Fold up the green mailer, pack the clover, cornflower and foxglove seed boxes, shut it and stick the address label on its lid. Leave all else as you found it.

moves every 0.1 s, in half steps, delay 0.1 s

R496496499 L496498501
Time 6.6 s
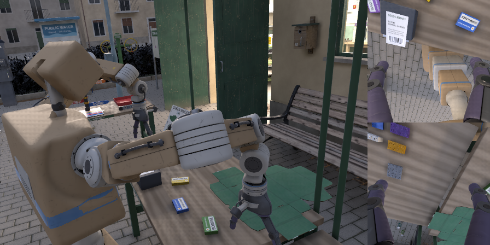C520 R537643397500600500435500576126t500426646i500574647e504554358 L447624536500600500564500423126t500575646i500426647e395539549

hold
R496496501502502499500
R496496501504502499500
R496496501506504500500
R494498502511506501500
R493498504515508502500e492518479
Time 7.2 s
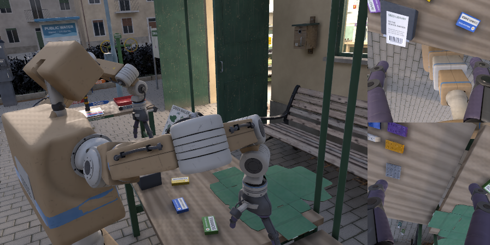C520 R537643397499600503437497578126t500426646i500574647e504555357 L447624536500600500564500424126t500575646i500426647e395539549

R492498508517510502500e489518476
R490498515519510503500e489524474
R487500522524508504500e491534474
R488500530527508507500
R486500539529508507500 L498498499
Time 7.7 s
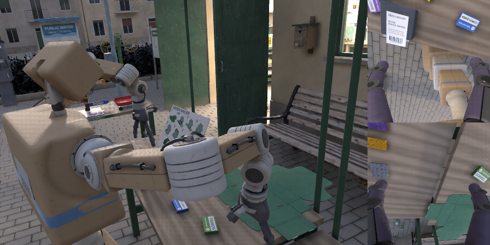C520 R536644401498598519443483581126t500426646i500574647e500562349 L447624536500600500564500424126t500575646i500426647e395539549

R481498553533506508500
R479494566536502509500
R476490579536498509500e509564495
R474484594538494510500e512574505
R469474608542488509500e519576518
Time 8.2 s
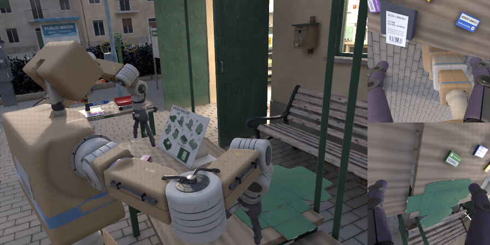C520 R531643419490586550449453572126t500426646i500574647e500576344 L447624536500600500564500424126t500575646i500426647e395539549

R463462616539482508500e528570534
R455448624539478506500e536566548
R450434628536474505500e540552562
R440424630536468503500e546538577
R428414630533462499500e549518588
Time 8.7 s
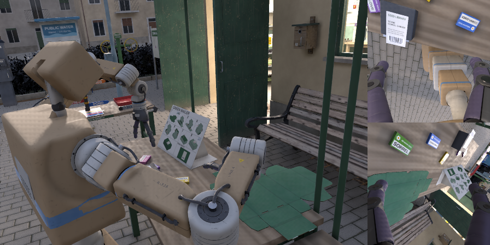C520 R521632448475566571443431544126t500426646i500574647e507594354 L447624536500600500564500424126t500575646i500426647e395539549

R417406620529460494500e547504595
R407402606524458489500e544484600
R397402594519456485500e540462607
R391406579515454479500e532444609
R387414564512456476500e521428600
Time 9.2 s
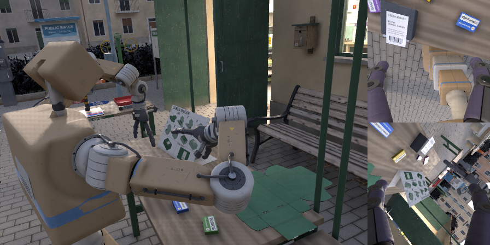C520 R496606480450552569428430500126t500426646i500574647e519592380 L447624536500600500564500424126t500575646i500426647e395539549

R385426550507458471500e505412596
R390440536501460466500e496402592
R397452524498464463500e481396584
R407466515495468460500e468390573
R419478508493474458500e457392562
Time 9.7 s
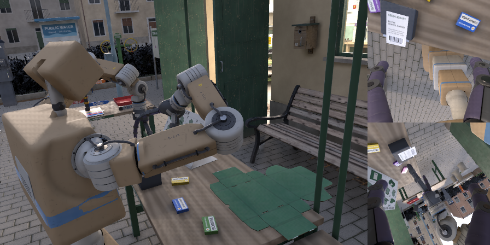C520 R470591490444564552418451471126t500426646i500574647e520568404 L447624536500600500564500424126t500575646i500426647e395539549

R432488502493478458500e448396552
R445496496492482456500e439402542
R459502495490486457500e434410532
R471506493490490457500e428416526
R483506492491494459500e427424520
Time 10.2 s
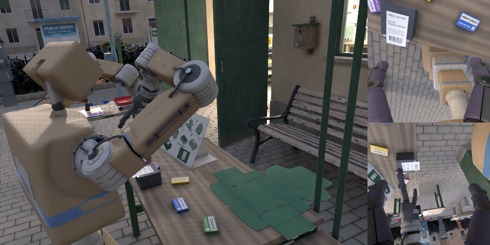C520 R454590491467587536411485456126t500426646i500574647e505541417 L447624536500600500564500424126t500575646i500426647e395539549

R491506490492496463500e431438513
R500504492495498466500e434448508
R504502493495500468500e436456507
R506500492495502472500
R507500494496502476500e451472503
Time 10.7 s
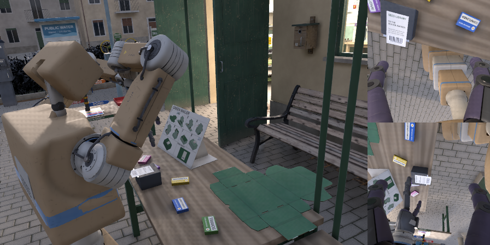C520 R454592489496595530411511455126t500426646i500574647e487525420 L447624536500600500564500424126t500575646i500426647e395539549

R507500494497502482500e459476501
R507498494498502486500e469484500
R505498495499502490500e482492501
hold
hold
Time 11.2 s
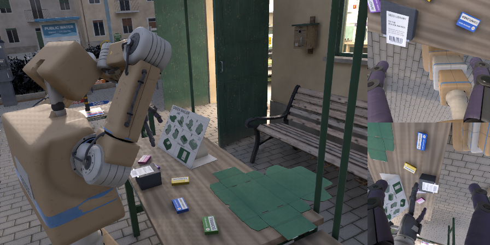C520 R456593488510596528413522456126t500426646i500574647e477520420 L447624536500600500564500424126t500575646i500426647e395539549

hold
hold
R498496499
R497496497
R496496495
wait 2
